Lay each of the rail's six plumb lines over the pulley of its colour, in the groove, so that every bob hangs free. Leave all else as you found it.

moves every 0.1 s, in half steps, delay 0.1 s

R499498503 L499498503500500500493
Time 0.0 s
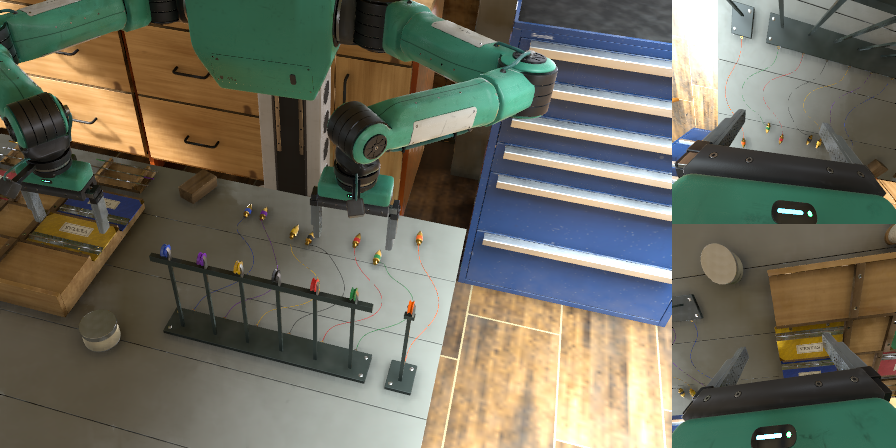C544 R389707463499600500403499523110e338664540 L511698447500600500403500523110e585657503

L501502506502488499500
L504506509504466498489
L508514516507444496500
R501498502 L511518522511424495488
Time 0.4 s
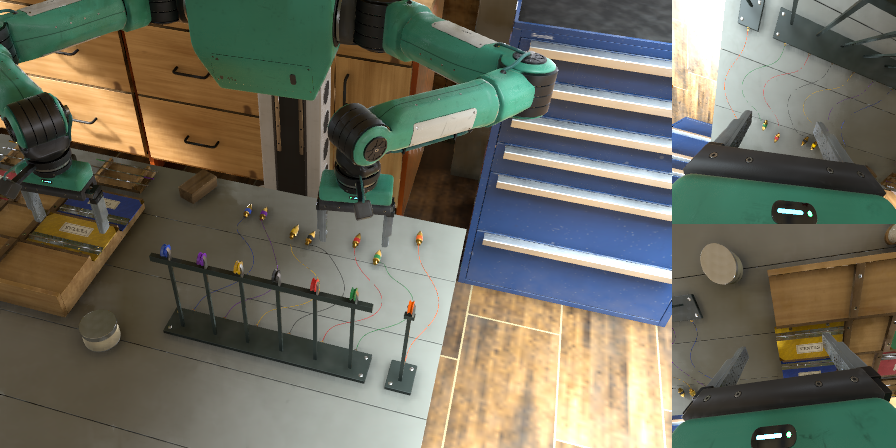C544 R389707463499600500403499523110e338664540 L512699448500600502400500506092e586657503

L511522523512416492500
L511524523510412488488e500502500
L511526526509412487500
L511524526508412485487
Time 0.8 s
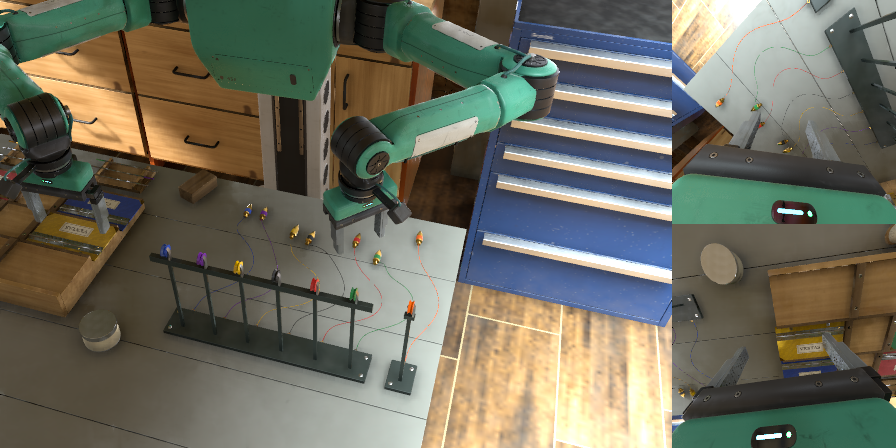C544 R389707463499600500403499523110e338664540 L515705453503599511415508448068e586659504

L511524528509412482500
L513524527510414480488e500500500
L513526527509414478500
L513526527508414476487
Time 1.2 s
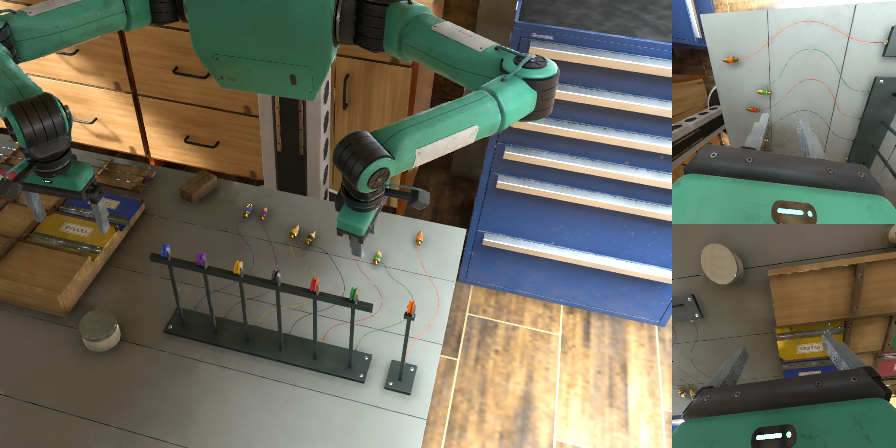C544 R389706463499600500403499523110e338664540 L517710458506598521464521409043e587659504

L514528529506414472500
L514528529507416470500
L514528529507418468500e496500497
L515528531506418466500
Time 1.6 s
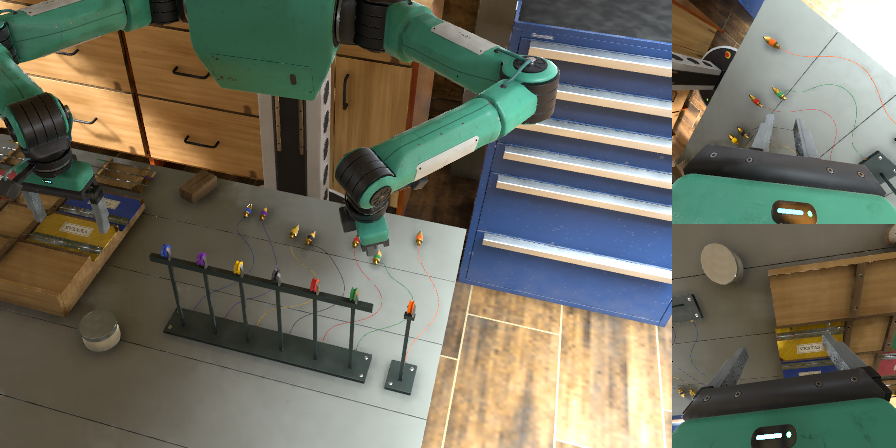C544 R389707463499600500403499523110e338664540 L520717464509595531529528408030e588661505

L515528531506418462500
L516530532505420460500
L514528529503428461500
L512522525503440465500
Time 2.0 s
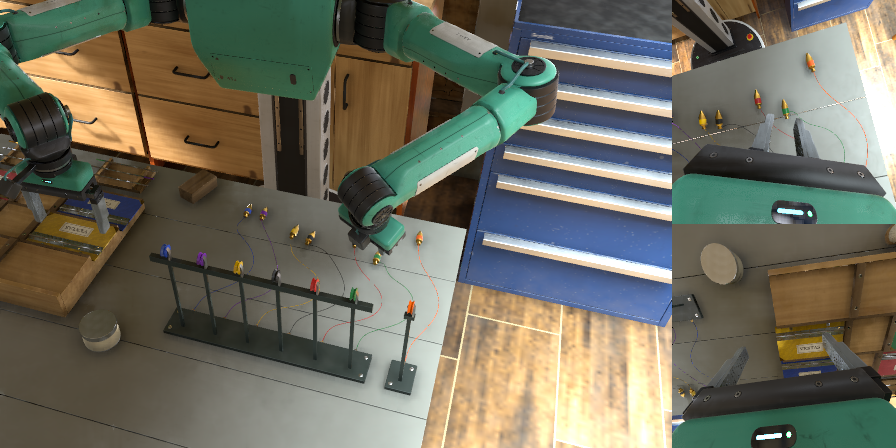C544 R389707463499600500403499523110e338664540 L524724470514590542581515443030e588661505

L510516520503458474500
L506508513501476484500e494494496
L502504508500488491500e494492496
L499498503e493500495
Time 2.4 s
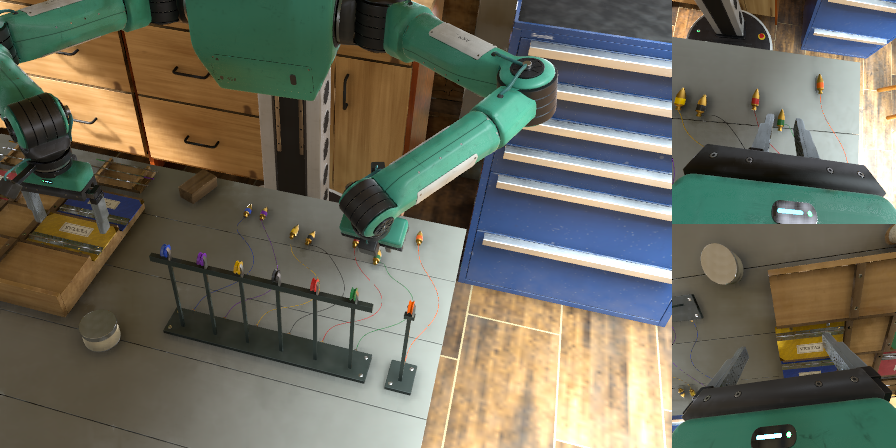C544 R389707463499600500403499523110e338664540 L525727473516587547594501467030e588661505

hold
hold
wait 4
L499496503
hold
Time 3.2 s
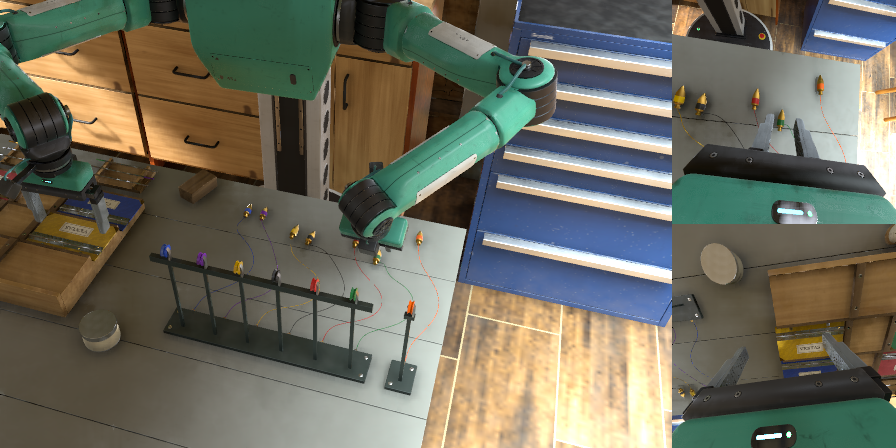C544 R389707463499600500403499523110e338664540 L525727473516587547595500467030e588661505

hold
L498500505
L500512513500498500500
L501526520500496500500
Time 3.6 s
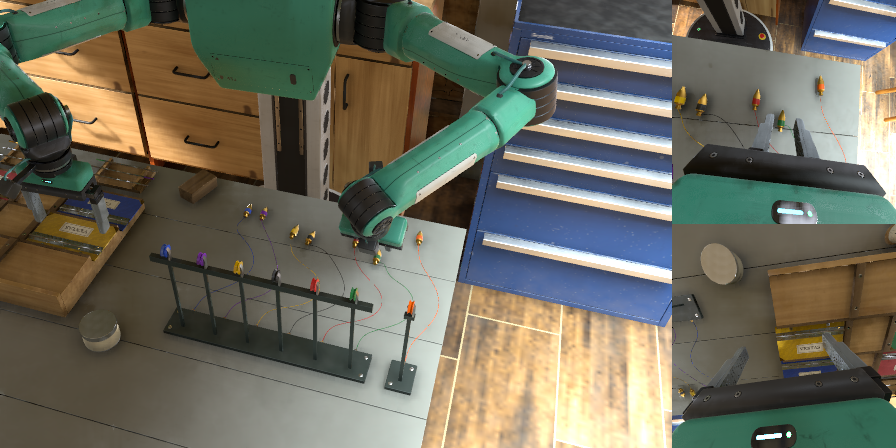C544 R389707463499600500403499523110e338664540 L525727473516587547595500468030e588661505

L502538517
L498542510
L498532505
L499516503
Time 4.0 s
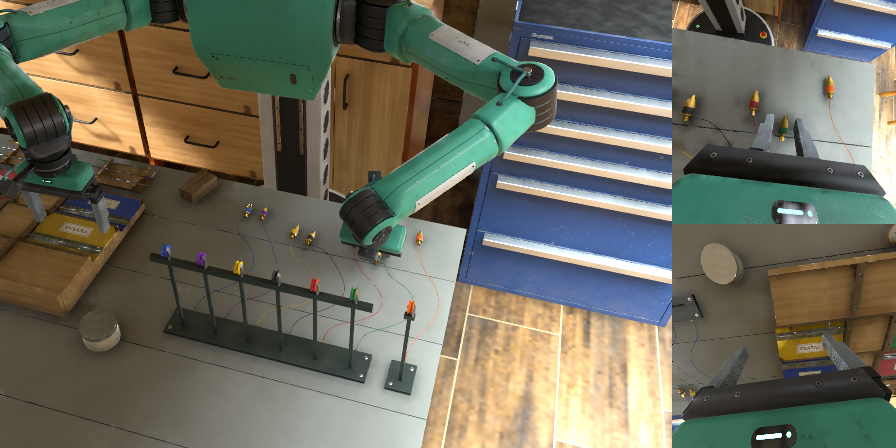C544 R389707463499600500403499523110e338664540 L525735476515586548595500469030e589664505

hold
hold
L500498500500500500470
hold
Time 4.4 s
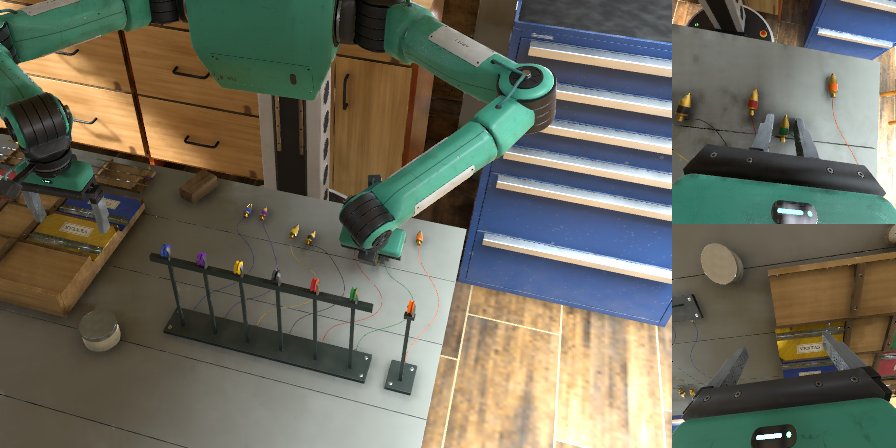C544 R389707463499600500403499523110e338664540 L525737476515586548595500469028e589665505

L499498503
hold
hold
hold
L501480497499504503500
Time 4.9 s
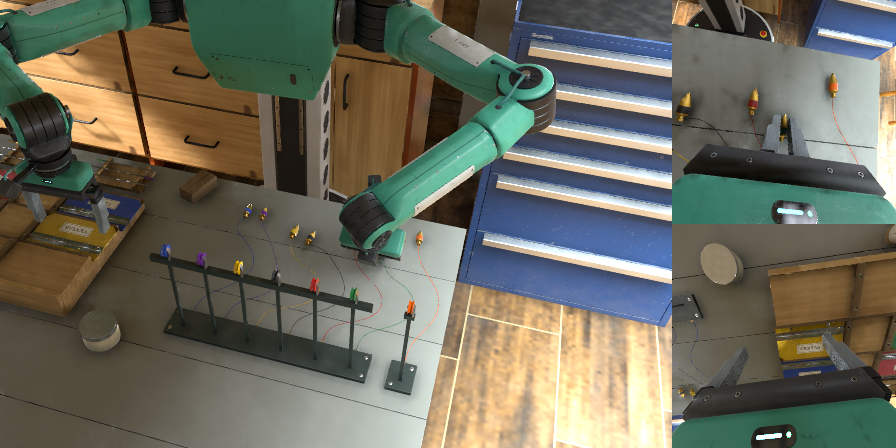C544 R389707463499600500403499523110e338664540 L525737476515586548595500469012e589665505

L501460493501512506500
L503434487501526515500
L508416485503540523500e506468508
L514404484498556532500e518466518
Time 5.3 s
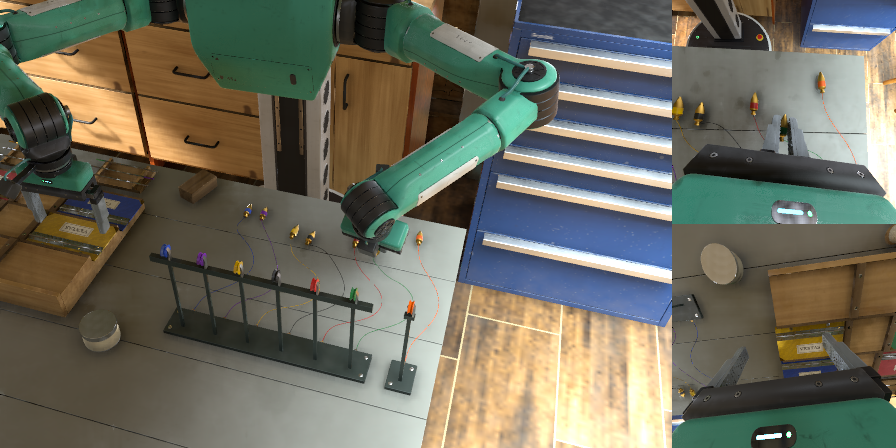C544 R389707463499600500403499523110e338664540 L526727474515587546590508457012e589663506

L517406485493570539500
L519414484489578541500
L518424482488580539500
L514428482486584536500
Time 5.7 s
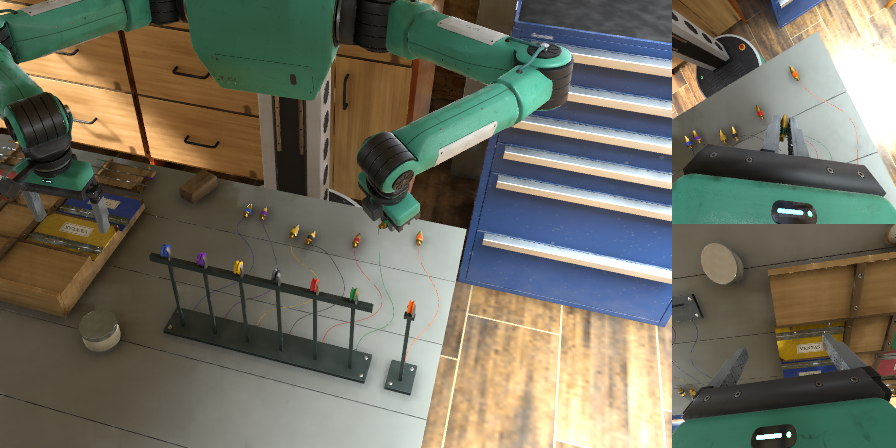C544 R389706463499600500403499523110e338664540 L530708470511593534552524418012e595658511

L508432480484584530500
L501434475482586527500e507484510
L497436470483588524500e499482503
L490436461481588520500e490484494
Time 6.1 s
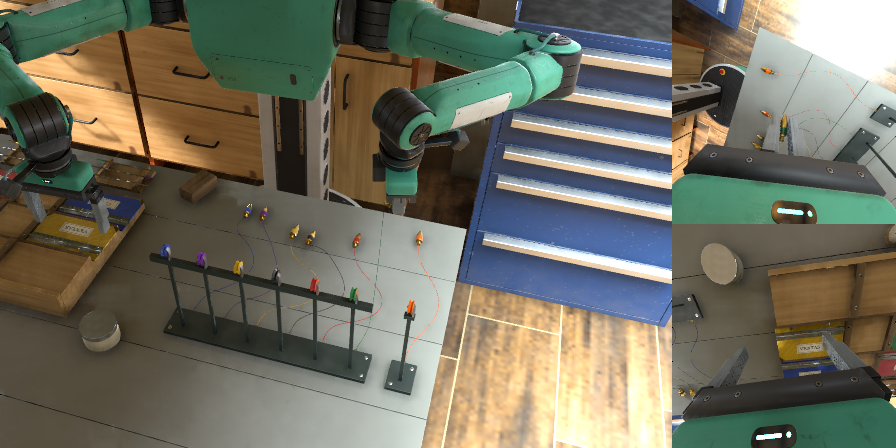C544 R389706463499600500403499523110e338664540 L531694465505598517489518402012e599655515

L483438452482588518500e482484486
L478440442482588513500
L475442435479590508500
L468444426478590504500
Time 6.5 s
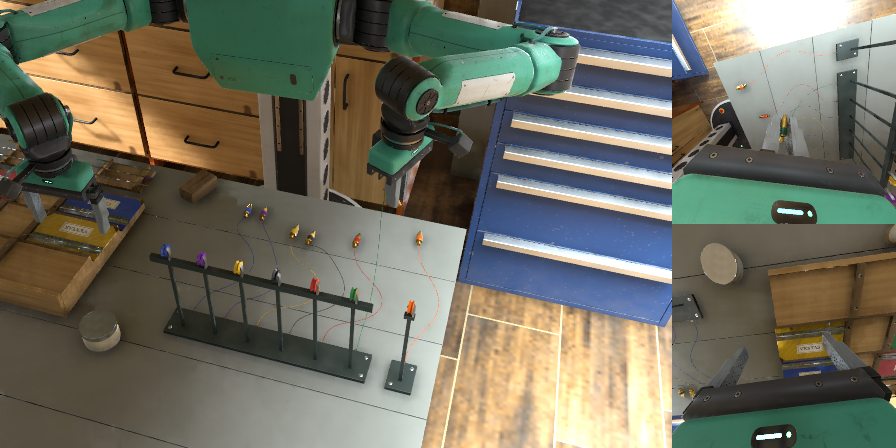C544 R389707463499600500403499523110e338665540 L528682453500600502430501428012e596652513

L465446419477590503500
L461450408475588499500e443478461
L460456400475584494500e432474457
L459464398479572493500
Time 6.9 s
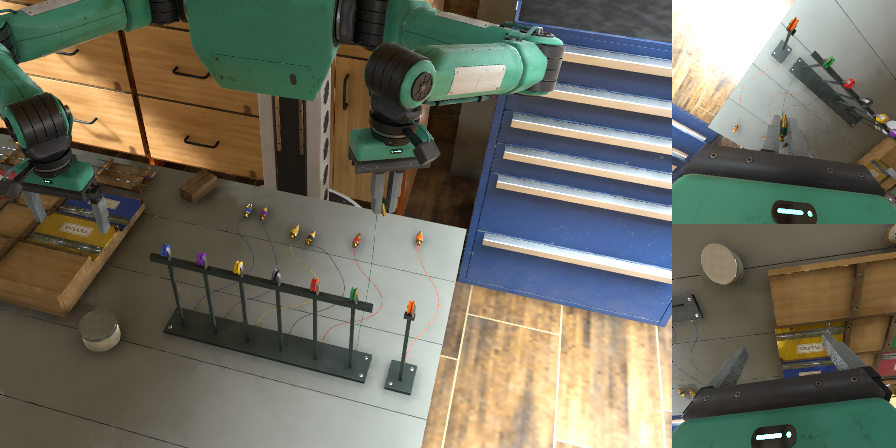C544 R389706463499600500403499523110e338664540 L520671435495599487401493486012e587648506

L461476403481556494500
L468484417484538495500
L476490438489524496500
L486494462494514496500
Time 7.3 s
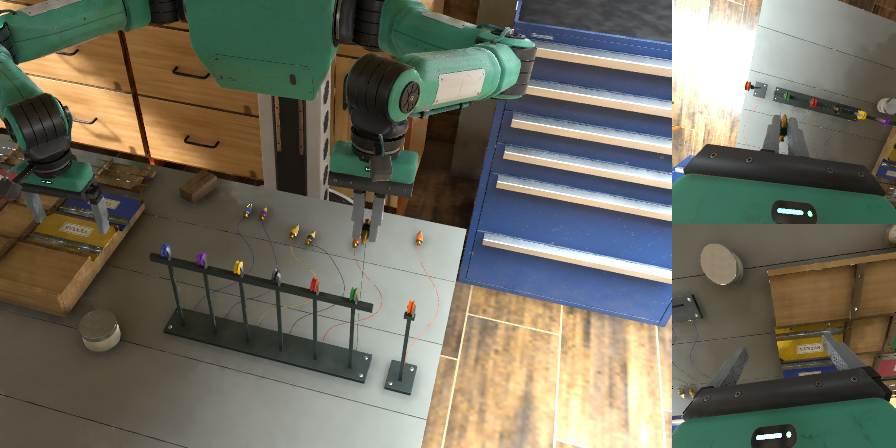C544 R389707463499600500403499523110e338664540 L513666416493597478403498523012e572645498

L493498481496508497500
hold
hold
hold
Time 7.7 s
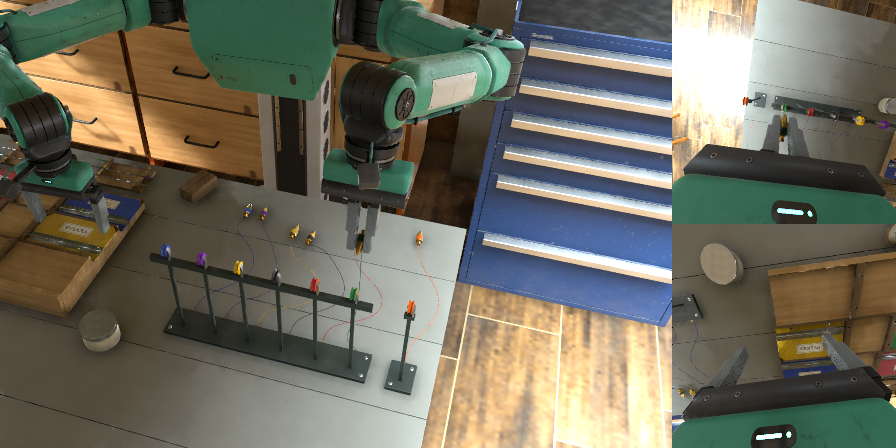C544 R389707463499600500403499523110e338664540 L512666412493597476404500528012e567644496

hold
hold
hold
hold
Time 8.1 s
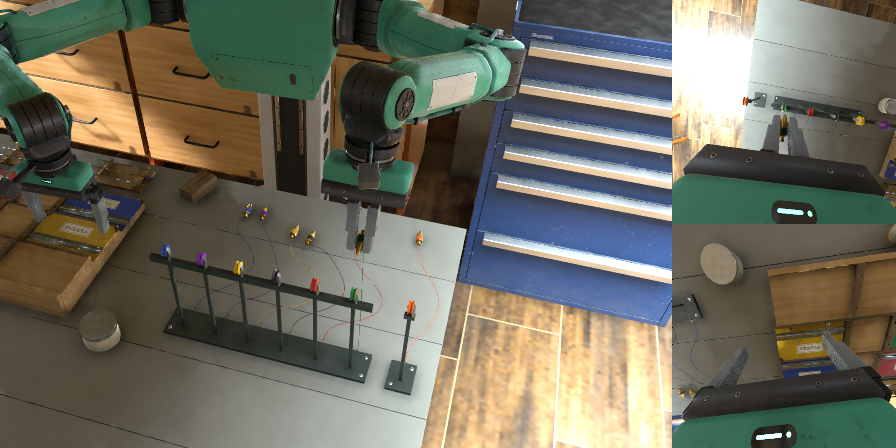C544 R389707463499600500403499523110e338664540 L511666412493597476404500528012e568644496

hold
hold
hold
hold
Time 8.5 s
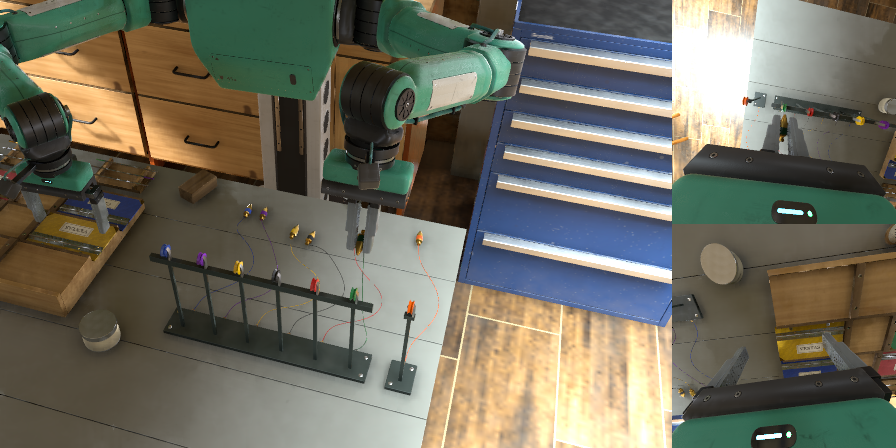C544 R389707463499600500403499523110e338664540 L512666412493597476404500528012e568644496

hold
hold
hold
hold
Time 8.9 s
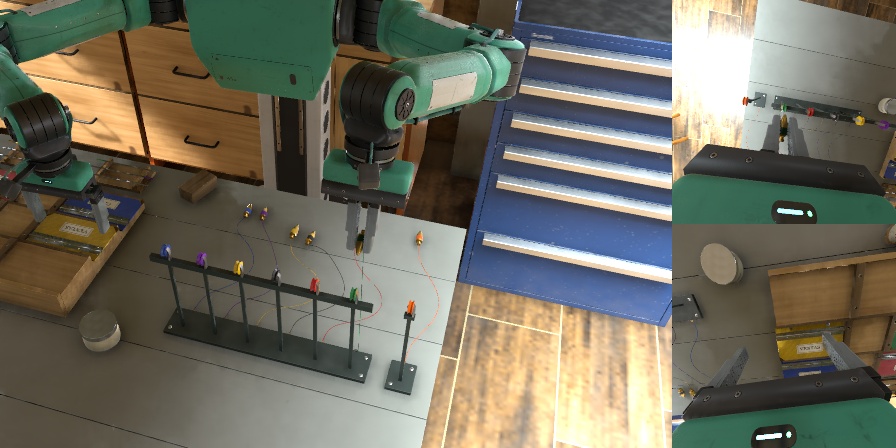C544 R389707463499600500403499523110e338664540 L512666412493597476404500528012e568644496

hold
hold
hold
hold
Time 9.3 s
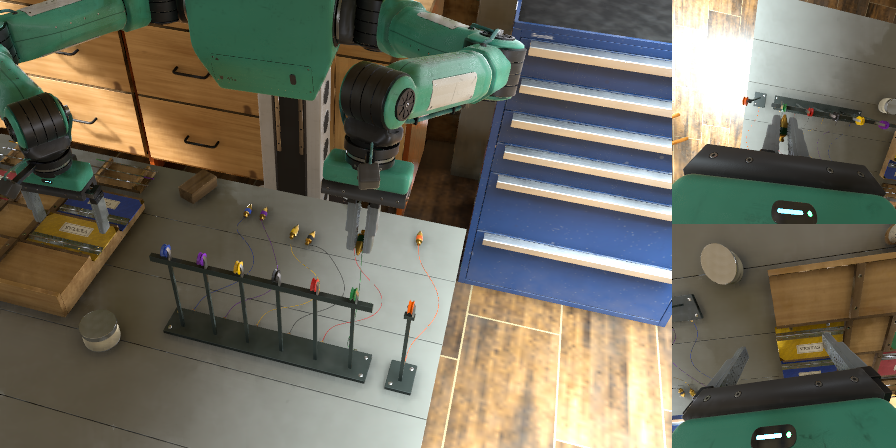C544 R389707463499600500403499523110e338664540 L512666412493597476404500528012e568644496

hold
hold
hold
hold
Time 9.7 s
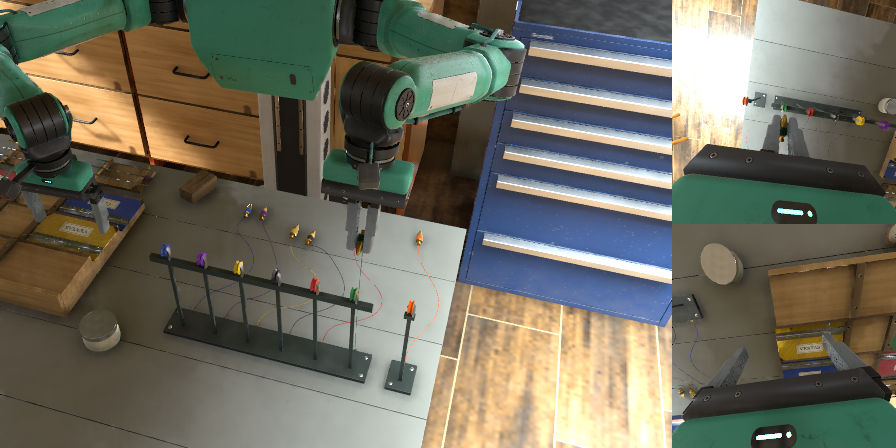C544 R389707463499600500403499523110e338664540 L512666412493597476404500528012e568644496

hold
hold
hold
hold
hold
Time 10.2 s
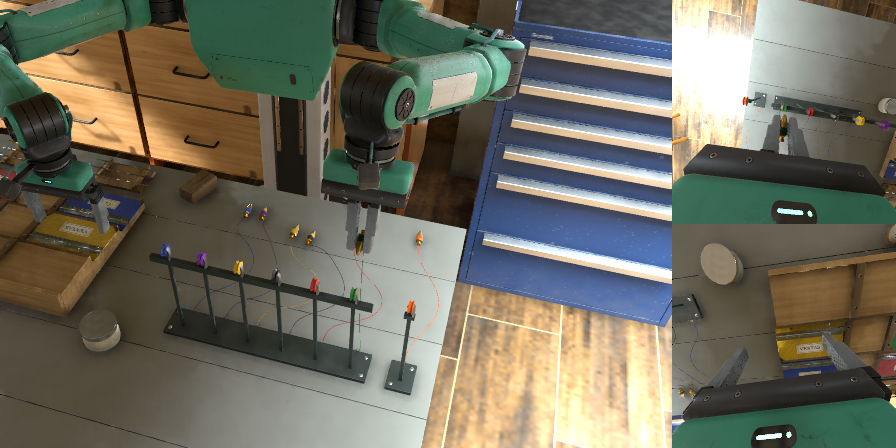C544 R389707463499600500403499523110e338664540 L512666412493597476404500528012e568644496

L496496495
L492494488
L489496481498498501500
L489498478
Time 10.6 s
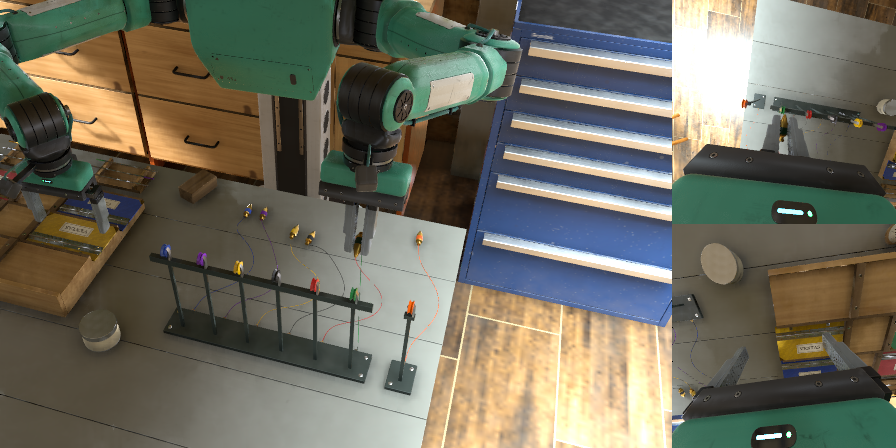C544 R389707463499600500403499523110e338664540 L510665410493597476404500528012e565644496

L490500476
L492502470
L489512463
L487528455496500500500
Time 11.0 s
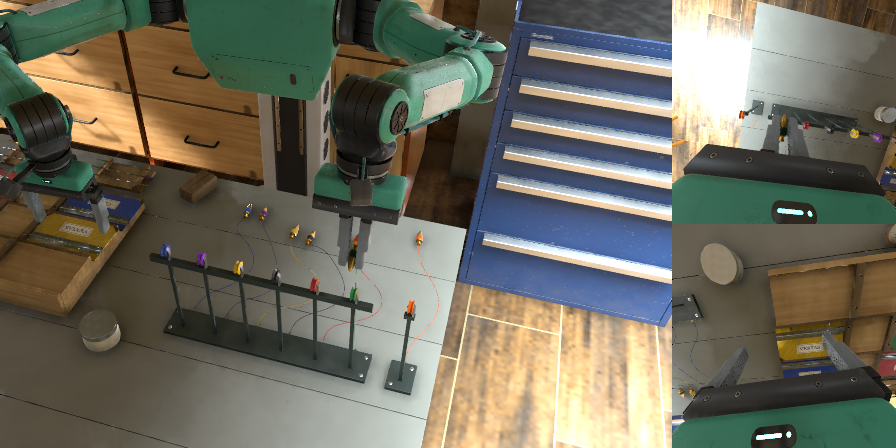C544 R389707463499600500403499523110e338664540 L508666403493597476404499527012e559643493

L488554457
L490580462
L495598476498500501500
L497606488
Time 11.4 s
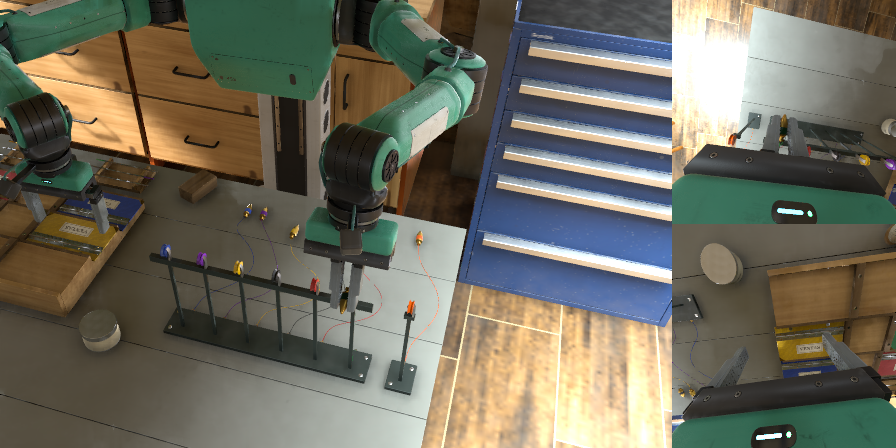C544 R389707463499600500403499523110e338664540 L506680394493596474404500527012e552648490

L499602498
L501592506502500499500
L504572513508500498500
L504556518512500497500
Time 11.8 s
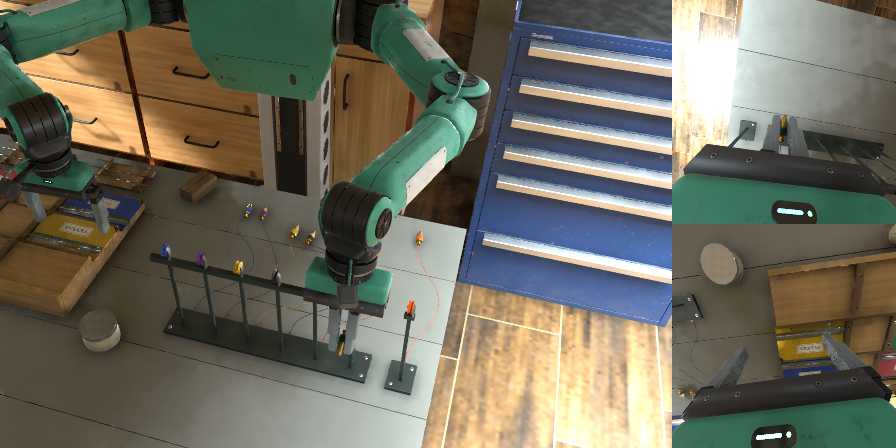C544 R389707463499600500403499523110e338664540 L506701393493597475404500527012e555659489

L503534516510500497500
L502518513506500499500
hold
L500498504502500499500
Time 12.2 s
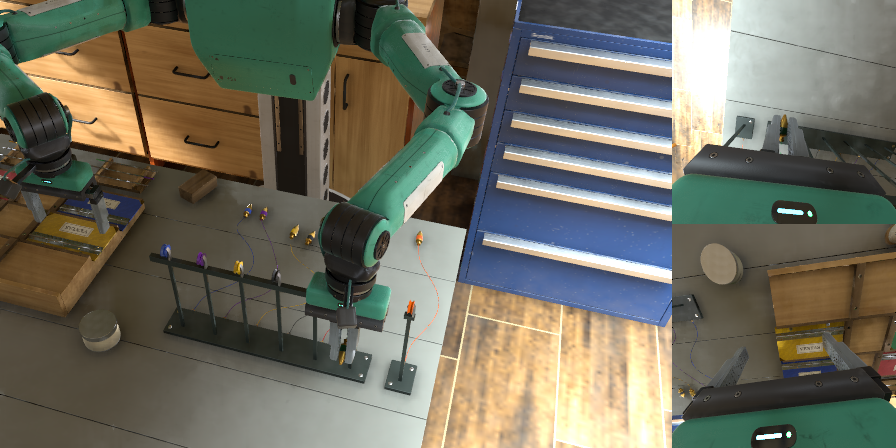C544 R389707463499600500403499523110e338664540 L506708396494598481404499527012e554662488

hold
hold
hold
hold
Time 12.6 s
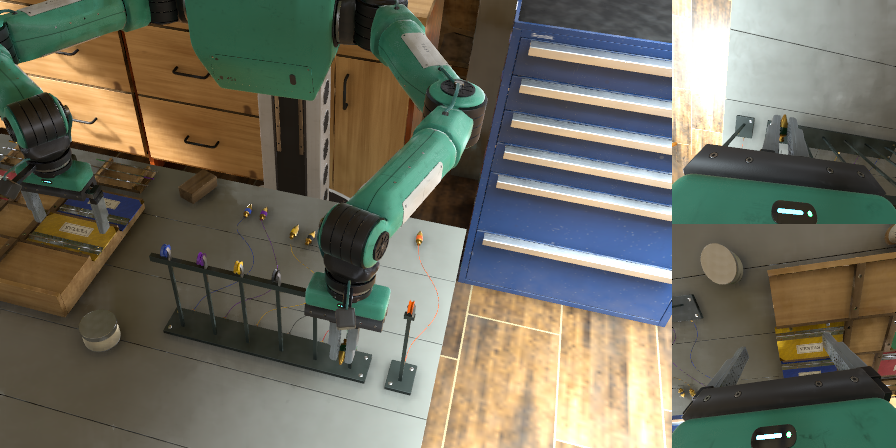C544 R389707463499600500403499523110e338664540 L506708396494598482404500527012e554662488

hold
hold
hold
hold
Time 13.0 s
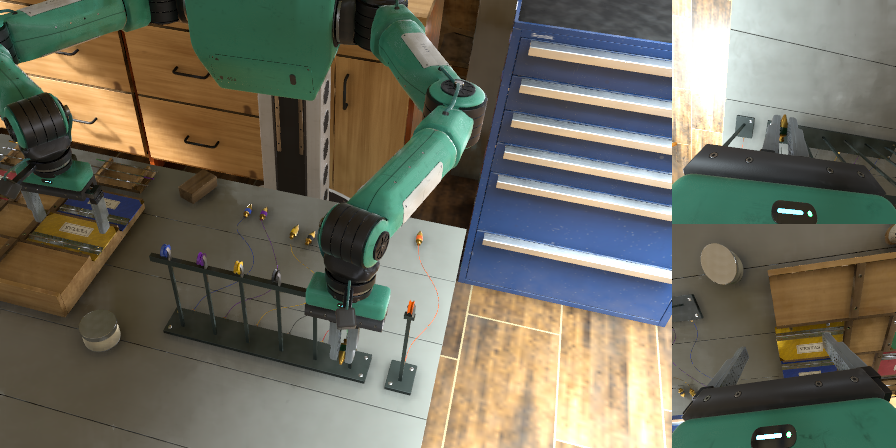C544 R389707463499600500403499523110e338664540 L506708396494598482404500527012e554662488

hold
hold
hold
hold
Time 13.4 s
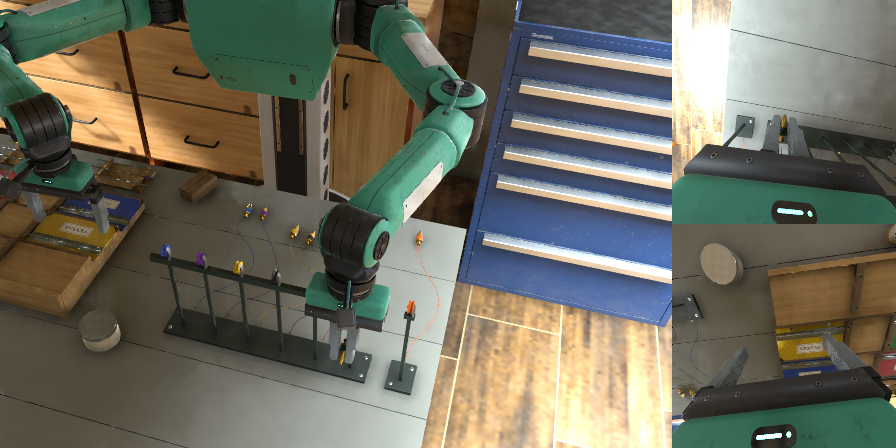C544 R389707463499600500403499523110e338664540 L506708396494598482404500527012e554662488

hold
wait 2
L499498503500500500518
hold
hold
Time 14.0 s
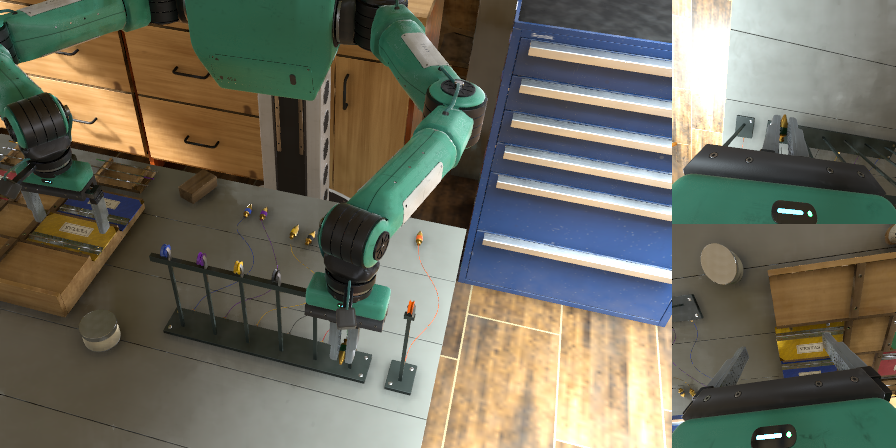C544 R389707463499600500403499523110e338664540 L506708396494598482404500527020e554662488

hold
L501490502498500501500
L501474497496500500500
L500450496492498502500
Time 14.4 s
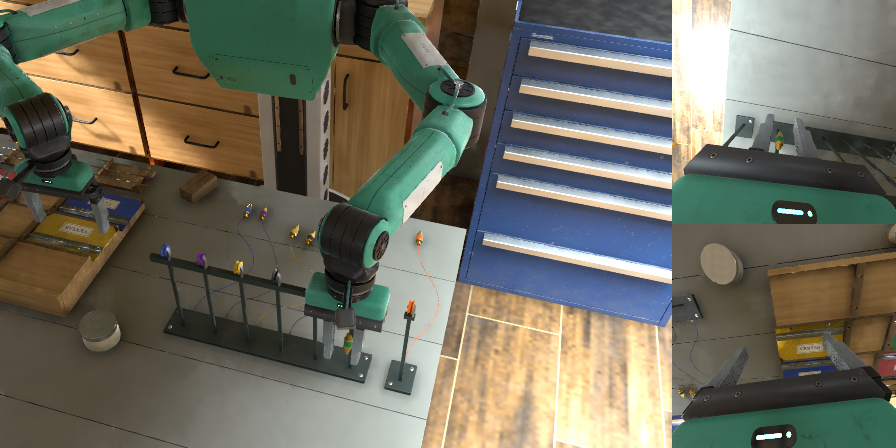C544 R389707463499600500403499523110e338664540 L506707396494598481404500527030e554662488

L499424498493494504500
L503404510494484505500
L506396530502468508500
L516402555511450508500
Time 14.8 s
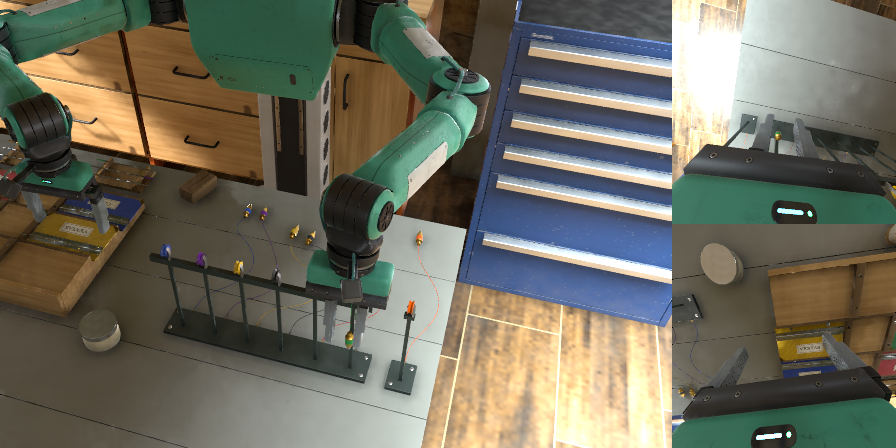C544 R389707463499600500403499523110e338664540 L506693395493597476402499522030e555656489

L522426581521432507500
L525456597528418506500e536474518
L523482602529412504500
L518498600529410499500
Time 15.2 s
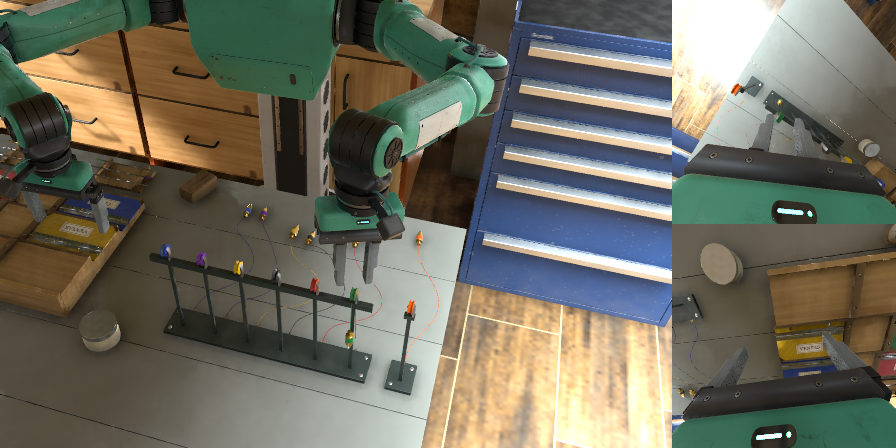C544 R389707463499600500403499523110e338664540 L510678410496599486403493475030e562648493

L510514598527410496500e531500514
L505522596523410493500e534488519
L502526595521412488500e530478521
L501532598519410484500e528480520
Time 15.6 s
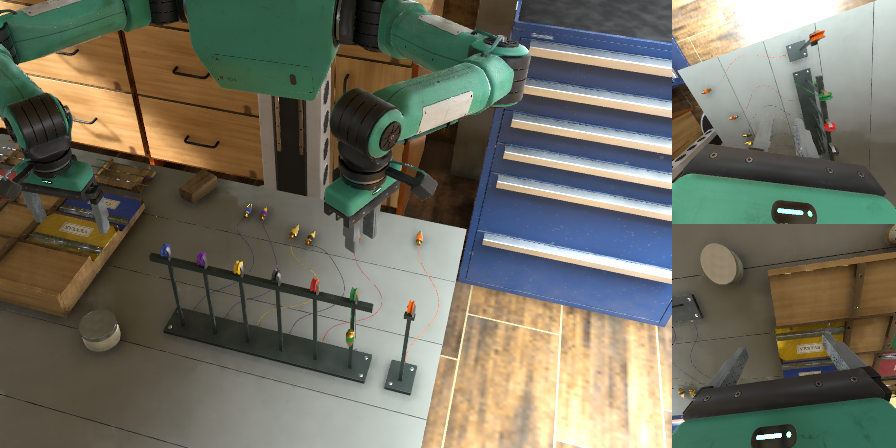C544 R389707463499600500403499523110e338664540 L513680430501600504438504421030e572646497

L500538596520410481500e523492515
L502544595518410478500
L501552593516412474500
L504560594515414471500
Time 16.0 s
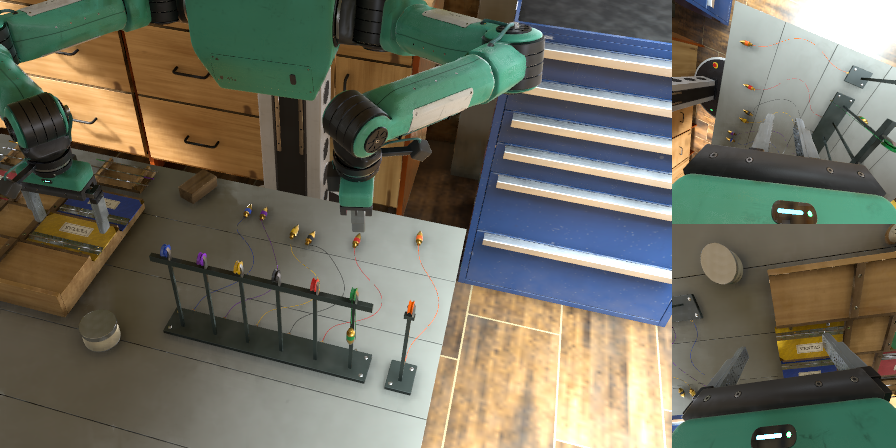C544 R389707463499600500403499523110e338664540 L514687449507598519500520402030e578644502

L503570592514418469500e520514508
L504574585511424468500e513514505
L503580579509430469500e510518502
L504580572507438470500
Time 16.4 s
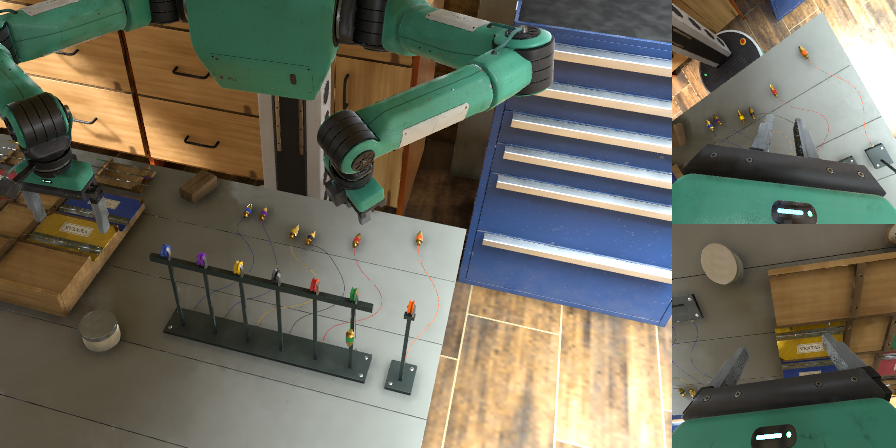C544 R389706463499600500403499523110e338664540 L514702468512593534559521422030e583647504

L503580565507446470500
L500574555505454473500
L501562544503464479500
L502546532501474484500
